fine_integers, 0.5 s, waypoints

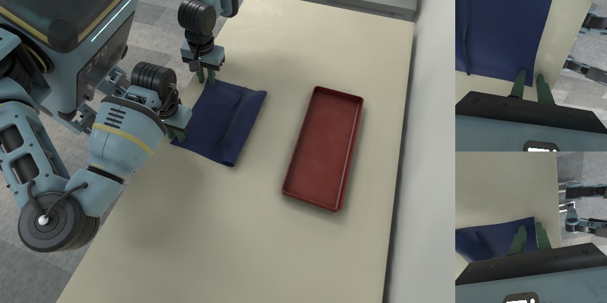R 369 -130 813, 1 1 -100, -100 -2 -1, 21. L 361 82 813, 1 -1 -100, -100 -2 -1, 23. Base. Camera 672 -433 1440, -22 43 -87, 92 39 -4
36901,-12975,81281,-22319,21865,-43,2088,36118,8234,81284,-22372,21993,-214,2329,0,0,0

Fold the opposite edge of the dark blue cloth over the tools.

36879,-13048,80792,-22384,21930,75,28,36100,8238,80884,-22421,22046,-116,0,4,-2,0
